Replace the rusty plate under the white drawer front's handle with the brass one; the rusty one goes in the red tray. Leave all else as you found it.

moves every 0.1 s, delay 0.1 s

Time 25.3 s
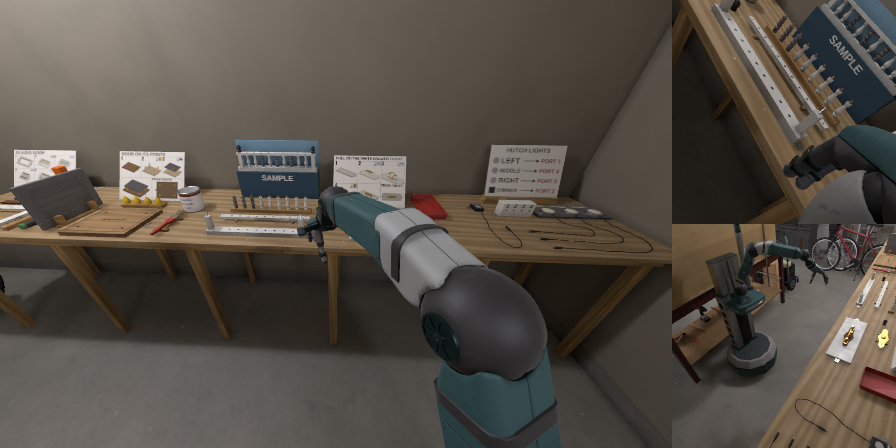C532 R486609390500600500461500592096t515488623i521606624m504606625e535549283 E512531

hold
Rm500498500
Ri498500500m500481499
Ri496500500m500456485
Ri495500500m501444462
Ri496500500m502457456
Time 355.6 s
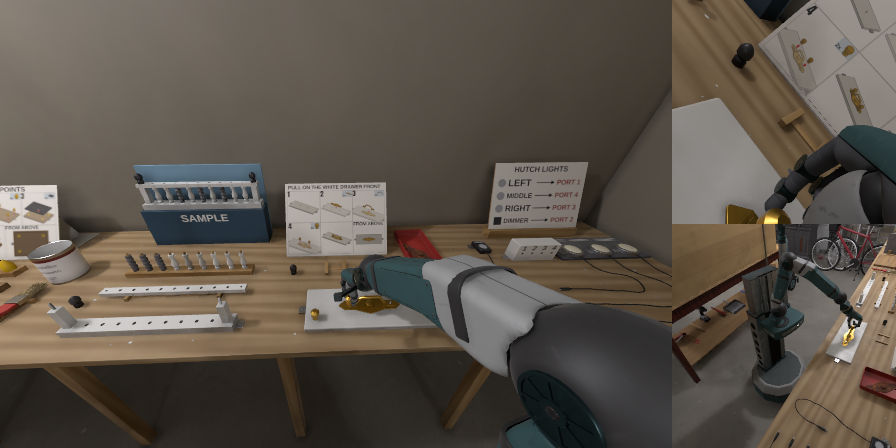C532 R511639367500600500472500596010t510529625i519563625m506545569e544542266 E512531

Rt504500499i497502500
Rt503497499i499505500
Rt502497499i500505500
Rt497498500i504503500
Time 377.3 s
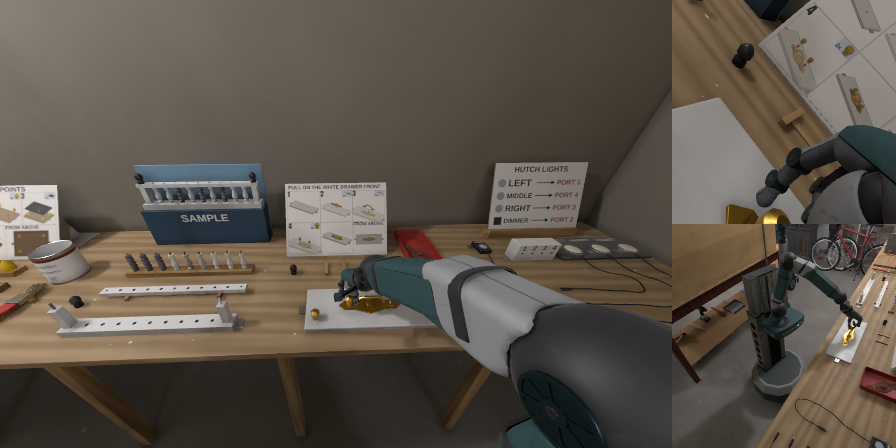C532 R511639366500600500472500596003t499533624i530559625m507543571e544542266 E512531

Rt511508499i494491497
hold
Rt510506499i494493497
Rt510507499i494493497
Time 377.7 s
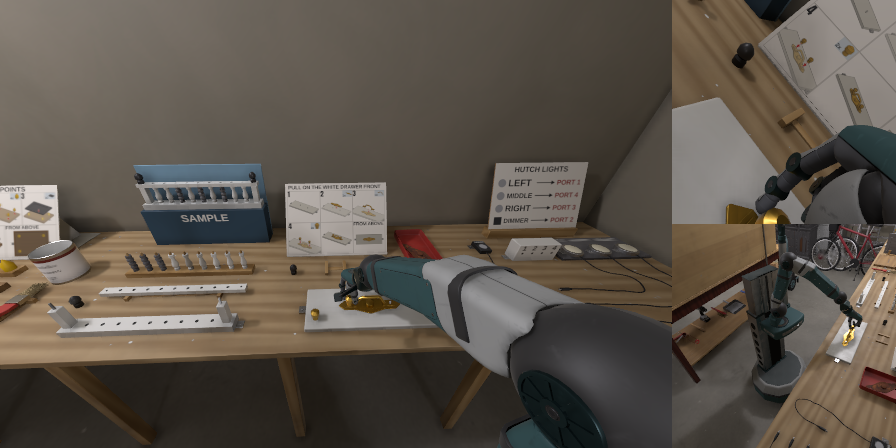C532 R511639366500600500472500596002t502533624i528558625m507543571e544542266 E512531

Rt512508498i494493497
Rt512508497i494492496
Rt512509497i494492496
Rt511511496i494491496
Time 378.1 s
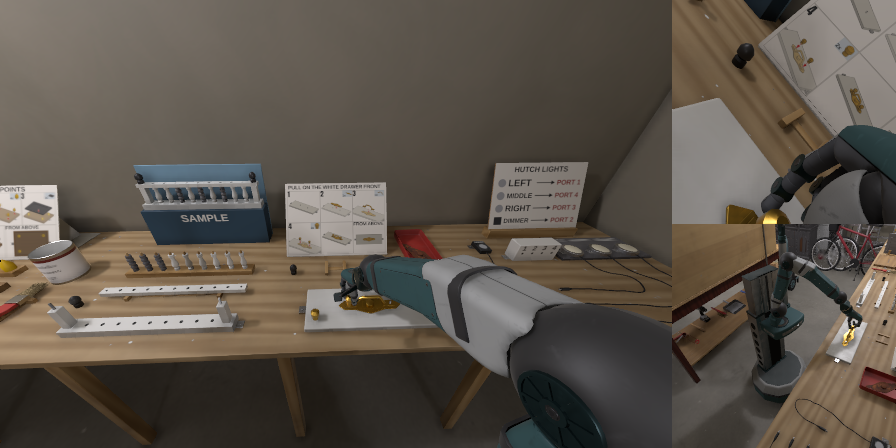C532 R511639366500600500472500596008t507529624i522562625m507543571e544542266 E512531

Rt510512497
Rt505500500i497501500
Rt503498500i499503500
Rt502495500i500505500
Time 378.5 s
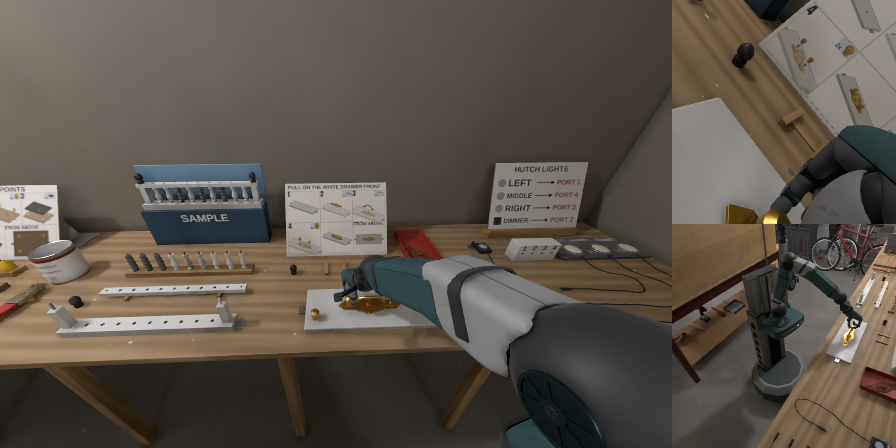C532 R511639366500600500472500596012t514527625i516565625m507543571e544542266 E512531

Rt499496500i502503500
Rt493499500i507501500
Rt487503500i512497500
Rt485507500i514493500
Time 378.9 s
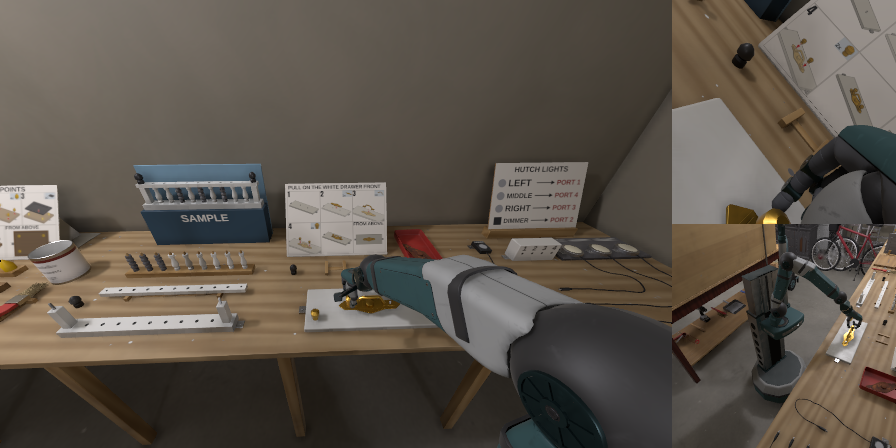C532 R511639366500600500472500596017t511524625i520568625m507543571e544542266 E512531

Rt490508500i509492500
Rt499510499i502491499
Rt506512499i495489498
Rt509512498i493488496
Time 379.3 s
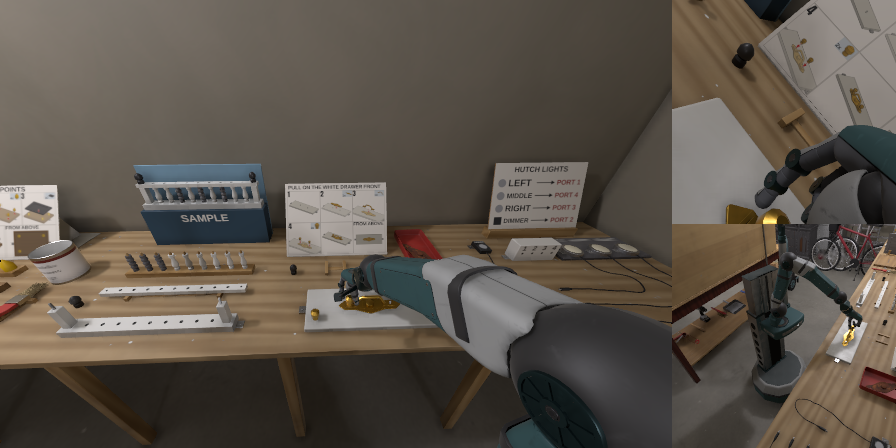C532 R511639366500600500472500596003t500533624i530559625m507543571e544542266 E512531

Rt510507500i495492498
Rt510507499i495493497
Rt511506499i495493497
Rt512507498i494493496
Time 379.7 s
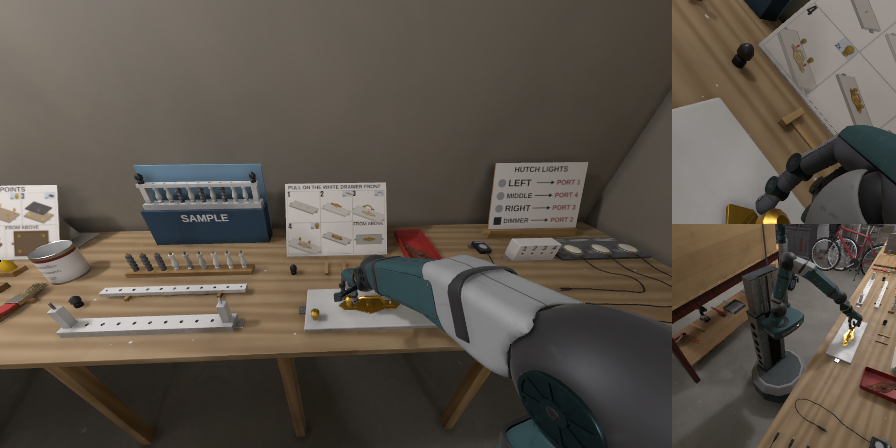C532 R511638366500600500472500596003t502533625i527558625m507543571e544542266 E512531

Rt512508497i494493496
Rt512509497i493492496
Rt512510497i494491497
Rt511511497i495490497
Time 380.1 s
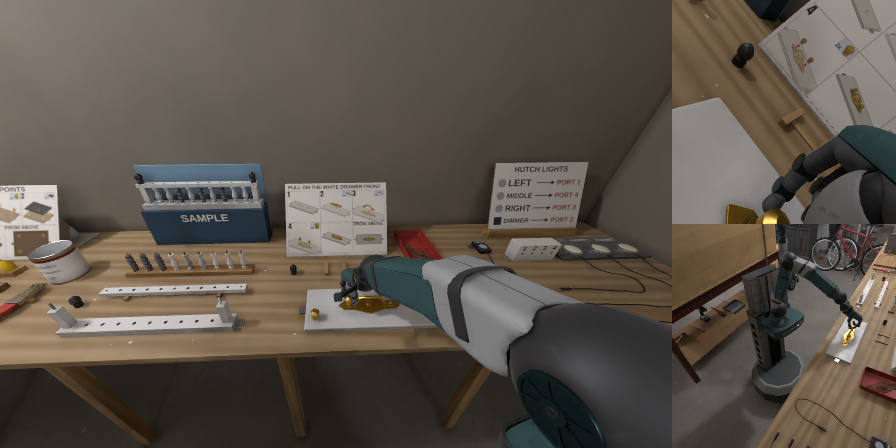C532 R511639366500600500472500596009t508529624i521562625m507543571e544542266 E512531

hold
Rt503499500i497502500
Rt502496500i499504500
Rt500496500i500505500
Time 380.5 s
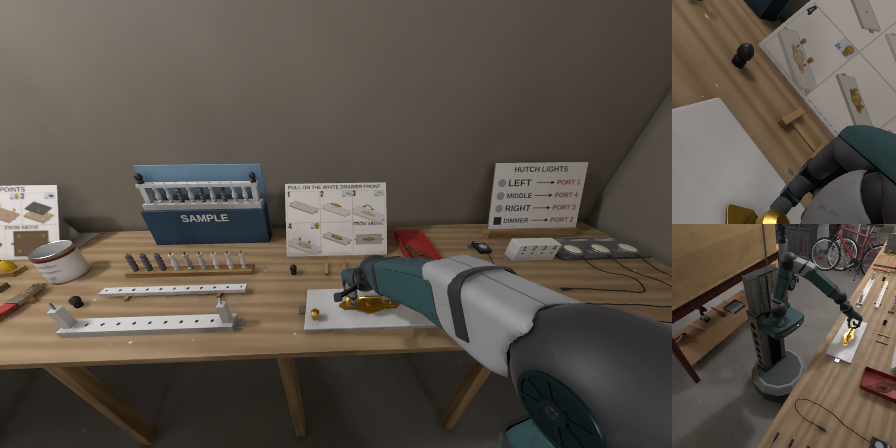C532 R511639366500600500472500596012t514527625i515565625m507543571e544542266 E512531

Rt496497500i505502500
Rt489501500i510499500
Rt485505500i514494500
Rt487508499i512493499
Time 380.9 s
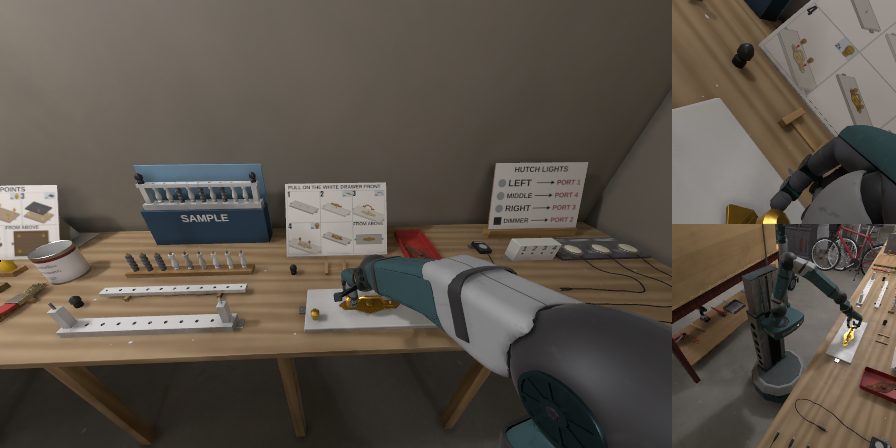C532 R511639366500600500472500596015t505525625i525566625m507543571e544542266 E512531

Rt495509499i505492499
Rt504511499i498490498
Rt509512499i493488497
Rt510508500i494491498
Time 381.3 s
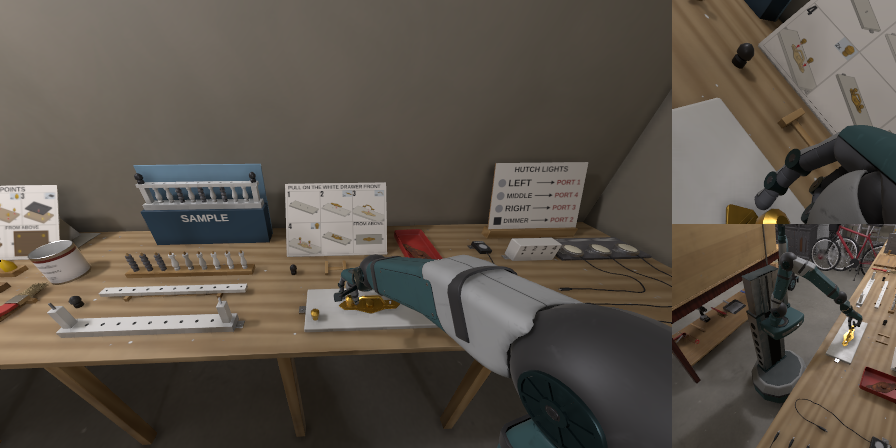C532 R511639366500600500472500596002t501534624i529557624m507543571e544542266 E512531

Rt510507500
Rt510507499i495493497
Rt511507498i495493496
Rt512508497i494493496
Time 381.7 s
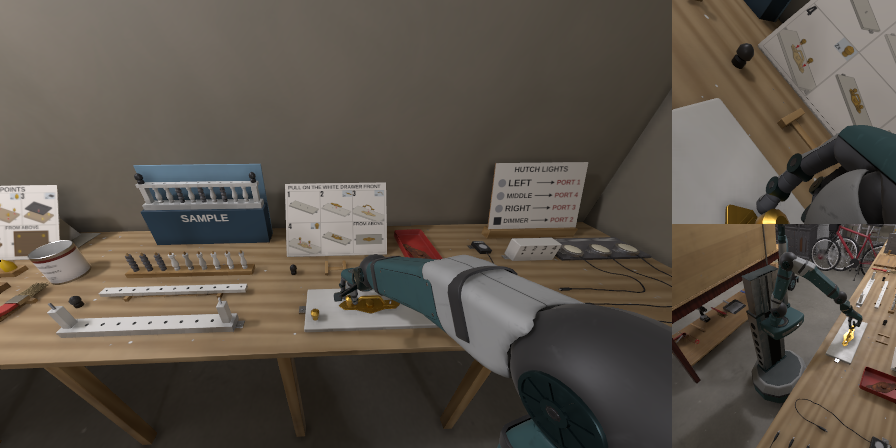C532 R511638366500600500472500596004t503532625i527559625m507543571e544542266 E512531

Rt512508497i493492496
Rt512509497
Rt512511497i495490497
Ri497490497
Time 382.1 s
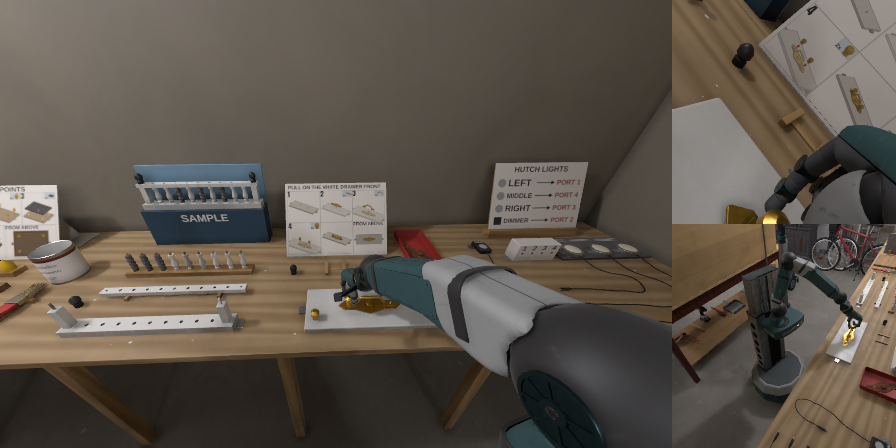C532 R511639366500600500472500596010t509529624i519563625m507543571e544542266 E512531

Rt505500500i496501500
Rt503497500i498503500
Rt501495500i499505500
Rt498497500i503503500
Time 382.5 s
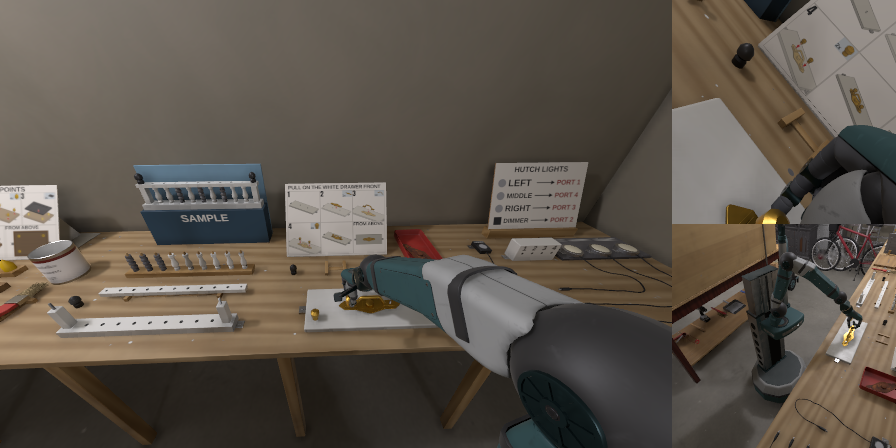C532 R511639366500600500472500596014t515526625i515566625m507543571e544542266 E512531

Rt491500500i508501500
Rt486504500i513496500
Rt486507500i514493500
Rt492508499i509492499
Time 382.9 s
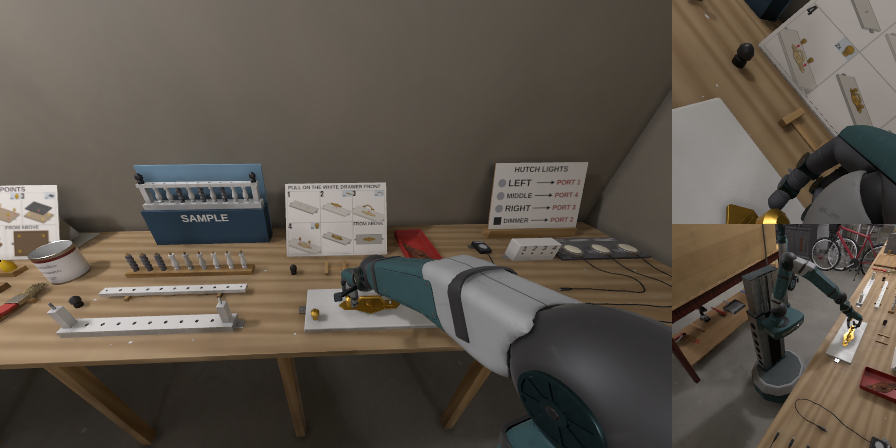C532 R511639366500600500472500596014t505526625i525566625m507543571e544542266 E512531

Rt500510499i500491498
Rt507512499i494488497
Rt509512499i493488497
Rt510507500i495492498
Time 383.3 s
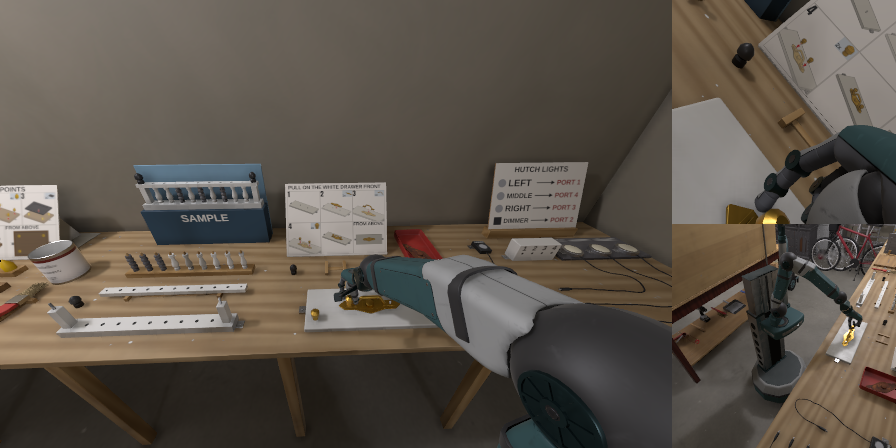C532 R511639366500600500472500596002t501534624i529557624m507543571e544542266 E512531

Rt510507499i495493497
Rt511507499i494493497
Rt512507498i494493497
Rt512508497i494493496
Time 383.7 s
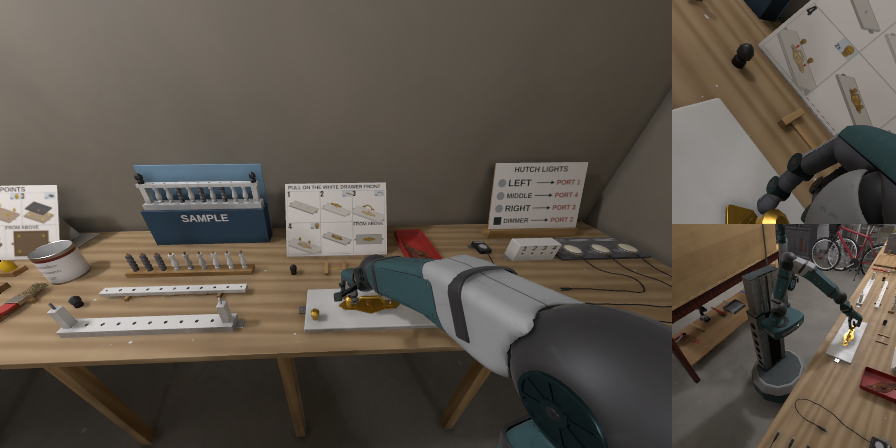C532 R511638366500600500472500596005t503532625i526559625m507543571e544542266 E512531

Rt512509497i494492496
Rt511510497i494491496
Rt510511497i495490497
Rt509512497
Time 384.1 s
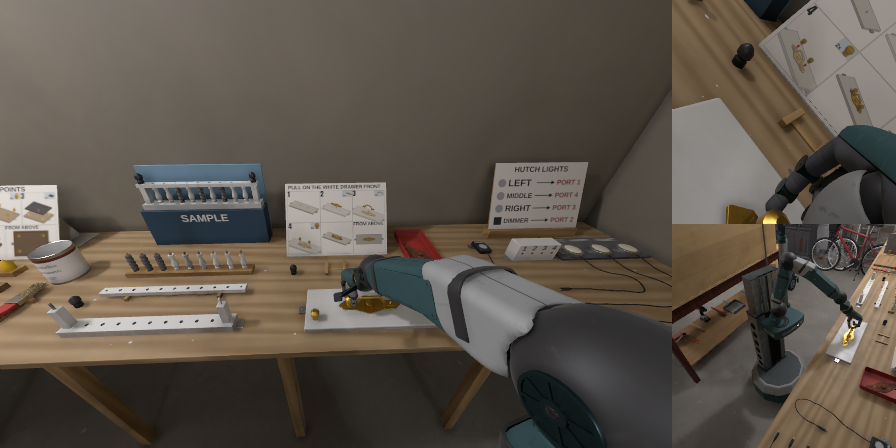C532 R511639366500600500472500596010t512528625i517563625m507543571e544542266 E512531

Rt504509498i500492498
Rt502501499i500500499
Rt501495500i500505500
hold
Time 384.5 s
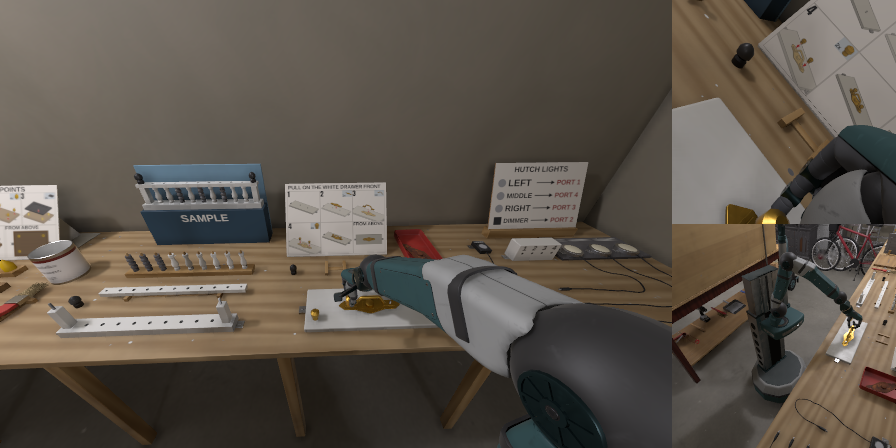C532 R511639366500600500472500596012t514527624i516565625m507543571e544542266 E512531

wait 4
Rt500501500m500500502
Ri500501500m499500502
Rm499500502
Rt500506500i500496500m499500502
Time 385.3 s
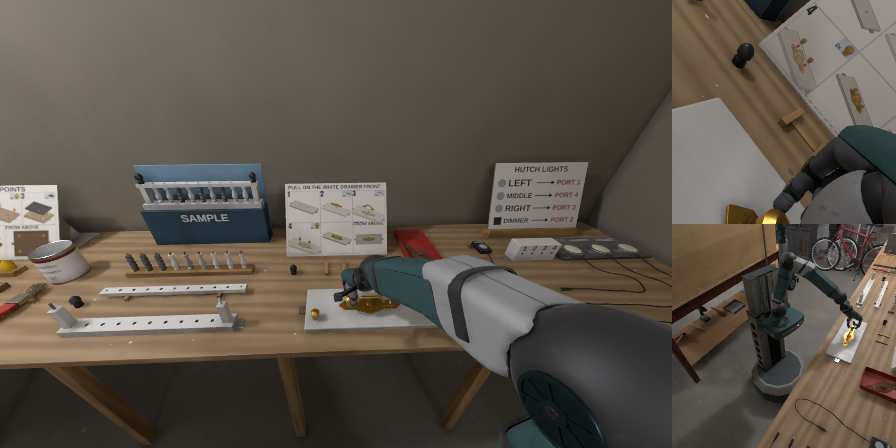C532 R511639366500600500472500596017t515524625i515569625m506543573e544542266 E512531

Ri500496500m500500501
Rt500506500
Rt500500499i500496500
Ri500496500
Rt500504499i500498500
Rt500510498i500495498m500500499
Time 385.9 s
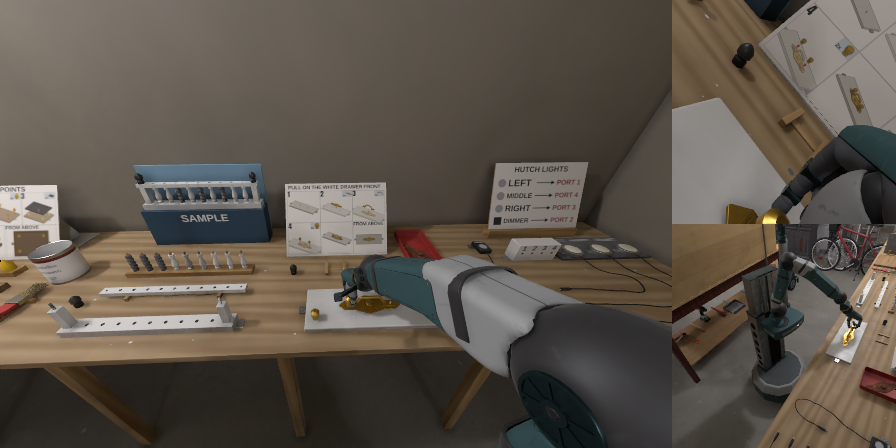C532 R511639366500600500472500596012t515527624i515565626m506543574e544542266 E512531

Rt501514497i501491497m500500497
Rt501514497i502490497
Rm500500497
Rm500500497
Ri501490497m500500497
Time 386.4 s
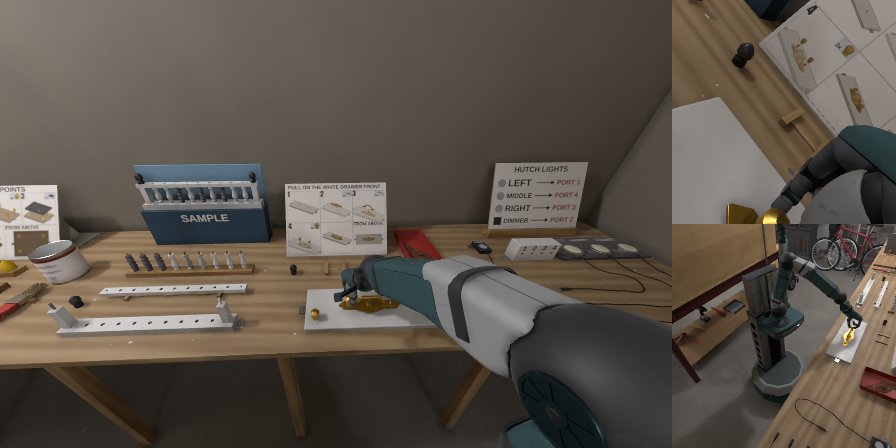C532 R511639366500600500472500596010t515529624i516565625m506543570e544542266 E512531

Rm500500497
hold
Rm500500497
hold
hold
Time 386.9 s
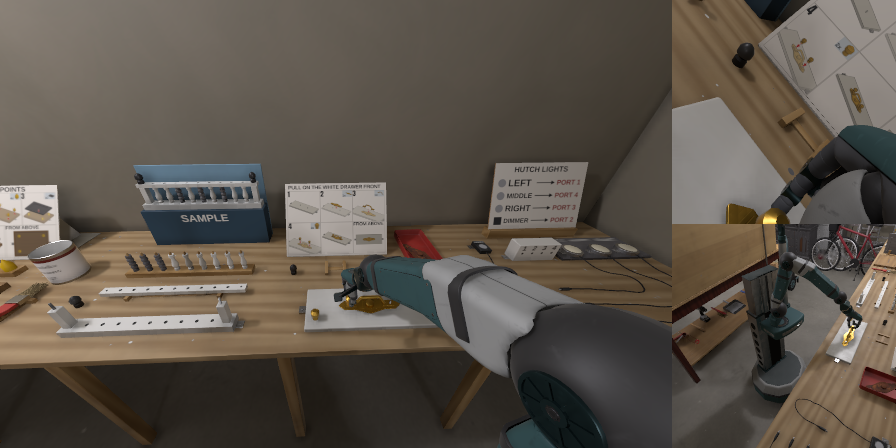C532 R511639366500600500472500596010t515529624i516565625m506543566e544542266 E512531

Rm500501498
hold
hold
Rm500501498
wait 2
Rt501507498i501493498m500499502
Rt500496500i500504500m500499503
Rt498495500i501505500m500499504
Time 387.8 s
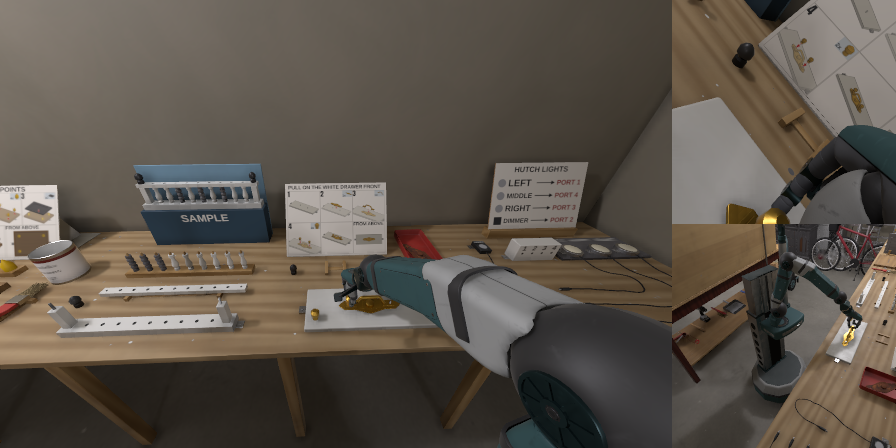C532 R511639366500600500472500596011t515528624i516565625m506544563e544542266 E512531

Rt493497500i506503500m500500503
Rt488502500i512499500m500500503
Rt485506500i514494500
Rt489508500i510492500m500500502
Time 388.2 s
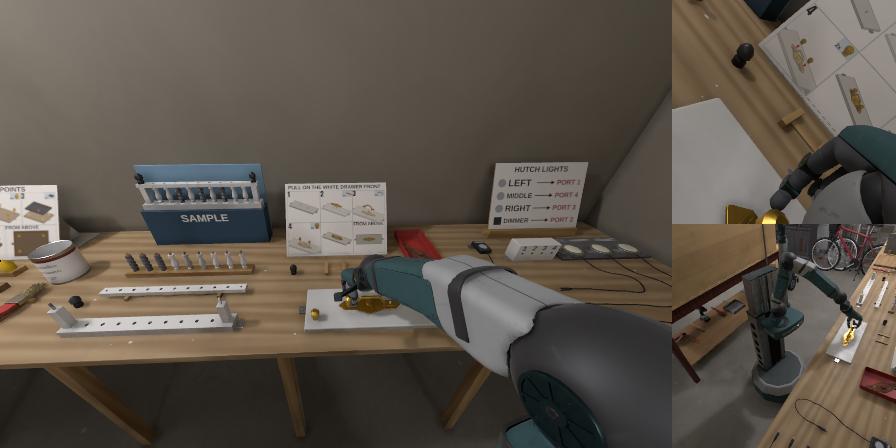C532 R511639367500600500472500596014t504527625i527566625m506544568e544542266 E512531

Rt497510500i503491499
Rt506512499i496489498
Rt511514498i493487496m500500501
Rt512508499i495491497
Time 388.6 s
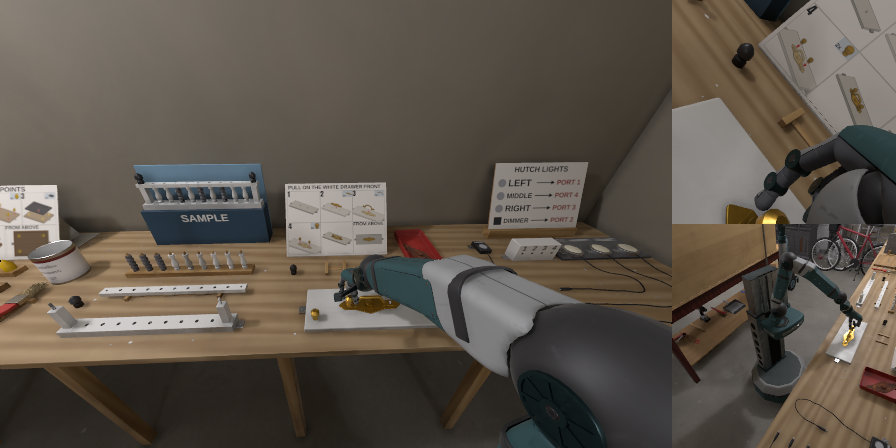C532 R511639366500600500472500596001t501535625i529558624m506544569e544542266 E512531

Ri495492497
Rt512507499i494493497
Rt512508498i493493497
Rt513509497m500500501
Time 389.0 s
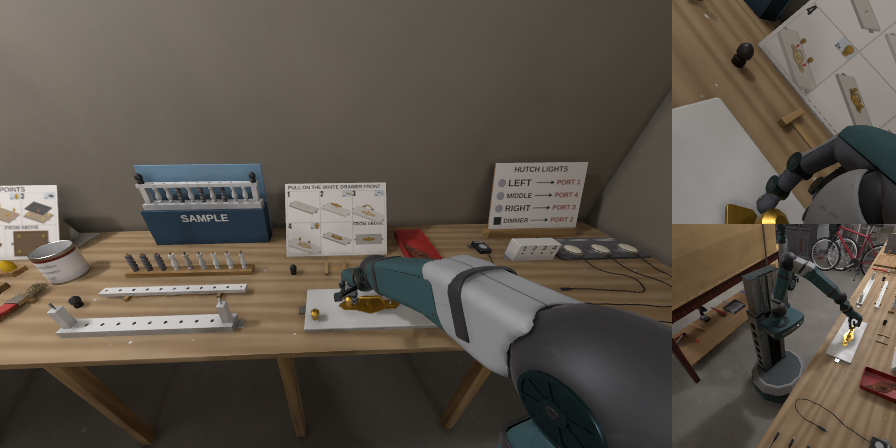C532 R511639366500600500472500596004t504533625i526559625m506544570e544542266 E512531

Rt513511497i494491496
Rt513512496i494490496
Rt512513496
Ri497489496
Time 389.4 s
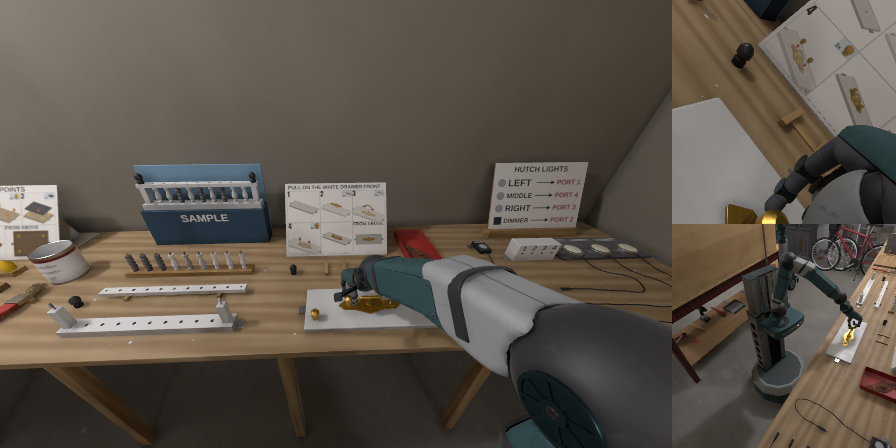C532 R511639366500600500472500596010t511529625i518563625m506544570e544542266 E512531

Rt505500500i497502500
Rt504497500i498505500
Rt502496500i499505500
Rt497497500i503504500
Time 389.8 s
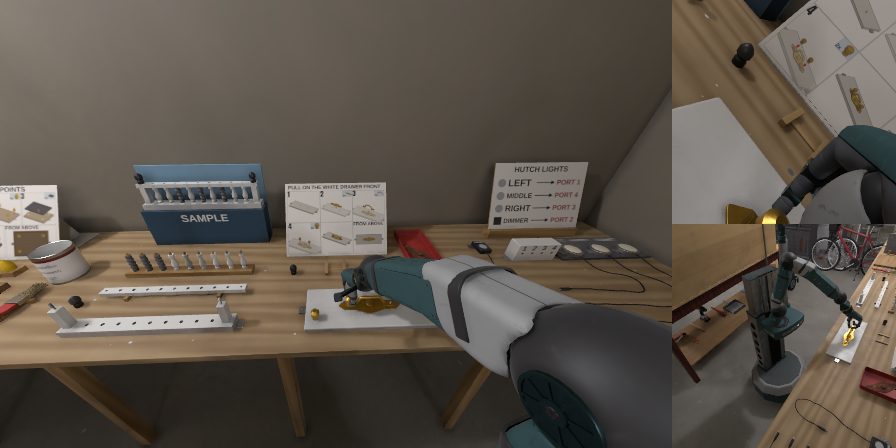C532 R511639366500600500472500596014t516526625i515567625m506544570e544542266 E512531

Rt490500500i510500500
Rt484505500i515495500
Rt485508500i514492500
Rt492509499i507492499
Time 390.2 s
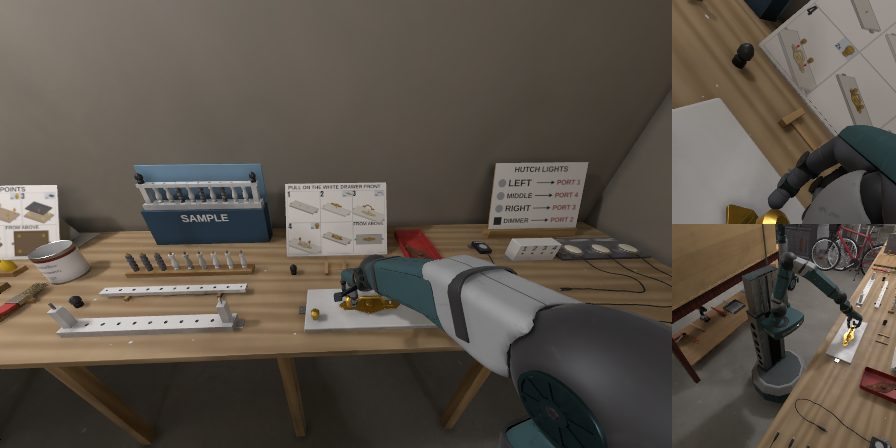C532 R511639366500600500472500596014t504527625i527566625m506544570e544542266 E512531

Rt503512499i499490498
Rt510514499i494487497
Rt512509500i493490498
hold
